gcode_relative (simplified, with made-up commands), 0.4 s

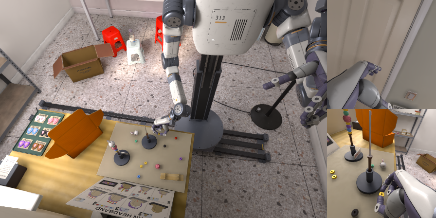R 371 -306 35, 45 -14 -88, -30 -95 0, 3, tips 18 32 106, 18 57 108, 7 44 67, -10 40 60, -21 40 55. L 571 41 678, 42 -78 -46, -91 -34 -25, 96, tips 15 12 123, 21 -106 124, 4 -106 125, -13 -107 122, -28 -104 102. Base. Camera 833 -199 1032, -54 -8 -84, -7 100 -5

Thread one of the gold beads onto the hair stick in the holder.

T1 G91 G1 X4.9 Y-25.4 Z81.0 A0.2 B-0.2 C3.8 S0.8
